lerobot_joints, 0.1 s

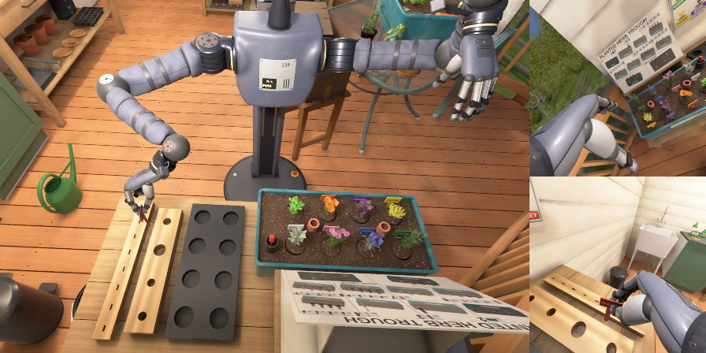R joints 78 65 -85 114 35 -102 140, 549 -417 974, 45 -9 -89, 3 -99 12, 0, tips 15 40 124, 24 53 125, 6 54 125, -10 42 57, -22 42 51. L joints 120 69 -66 101 91 -108 32, 439 374 1292, 0 0 -100, -100 0 0, 96, tips 15 12 123, 21 -106 124, 4 -106 125, -13 -107 122, -28 -104 102. Torso joints 679. Base. Camera 944 -97 1699, -57 5 -82, 4 100 4
{"right_j1.pos": 77.8, "right_j2.pos": 65.1, "right_j3.pos": -84.7, "right_j4.pos": 113.6, "right_j5.pos": 34.6, "right_j6.pos": -102.4, "right_j7.pos": 140.3, "right_grip.pos": 0, "right_thumb_x.pos": 15.1, "right_thumb_y.pos": 40.0, "right_thumb_z.pos": 123.8, "right_index_x.pos": 23.8, "right_index_y.pos": 52.5, "right_index_z.pos": 125.3, "right_middle_x.pos": 6.3, "right_middle_y.pos": 53.6, "right_middle_z.pos": 125.0, "right_ring_x.pos": -9.8, "right_ring_y.pos": 41.8, "right_ring_z.pos": 56.6, "right_little_x.pos": -21.8, "right_little_y.pos": 41.6, "right_little_z.pos": 51.1, "left_j1.pos": 120.5, "left_j2.pos": 69.0, "left_j3.pos": -66.4, "left_j4.pos": 101.0, "left_j5.pos": 91.1, "left_j6.pos": -107.7, "left_j7.pos": 31.7, "left_grip.pos": 100, "left_thumb_x.pos": 15.1, "left_thumb_y.pos": 12.0, "left_thumb_z.pos": 123.1, "left_index_x.pos": 21.1, "left_index_y.pos": -105.7, "left_index_z.pos": 124.2, "left_middle_x.pos": 4.0, "left_middle_y.pos": -106.2, "left_middle_z.pos": 125.3, "left_ring_x.pos": -12.5, "left_ring_y.pos": -106.9, "left_ring_z.pos": 121.5, "left_little_x.pos": -28.1, "left_little_y.pos": -104.4, "left_little_z.pos": 102.2, "t1.pos": 678.5, "forward.pos": 0.0, "left.pos": 0.0, "turn_left.pos": 0.0}

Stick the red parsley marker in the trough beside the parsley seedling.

{"right_j1.pos": 78.4, "right_j2.pos": 63.7, "right_j3.pos": -84.3, "right_j4.pos": 120.4, "right_j5.pos": 33.7, "right_j6.pos": -102.6, "right_j7.pos": 138.0, "right_grip.pos": 0, "right_thumb_x.pos": 16.3, "right_thumb_y.pos": 51.0, "right_thumb_z.pos": 119.9, "right_index_x.pos": 22.3, "right_index_y.pos": 46.7, "right_index_z.pos": 122.8, "right_middle_x.pos": 5.6, "right_middle_y.pos": 48.6, "right_middle_z.pos": 122.4, "right_ring_x.pos": -9.9, "right_ring_y.pos": 41.9, "right_ring_z.pos": 56.5, "right_little_x.pos": -21.3, "right_little_y.pos": 41.1, "right_little_z.pos": 51.4, "left_j1.pos": 120.5, "left_j2.pos": 69.0, "left_j3.pos": -66.4, "left_j4.pos": 101.1, "left_j5.pos": 91.1, "left_j6.pos": -107.6, "left_j7.pos": 31.7, "left_grip.pos": 100, "left_thumb_x.pos": 15.1, "left_thumb_y.pos": 12.0, "left_thumb_z.pos": 123.1, "left_index_x.pos": 21.1, "left_index_y.pos": -105.7, "left_index_z.pos": 124.2, "left_middle_x.pos": 4.0, "left_middle_y.pos": -106.2, "left_middle_z.pos": 125.3, "left_ring_x.pos": -12.5, "left_ring_y.pos": -106.9, "left_ring_z.pos": 121.5, "left_little_x.pos": -28.1, "left_little_y.pos": -104.4, "left_little_z.pos": 102.2, "t1.pos": 678.6, "forward.pos": 0.0, "left.pos": 0.0, "turn_left.pos": 0.0}
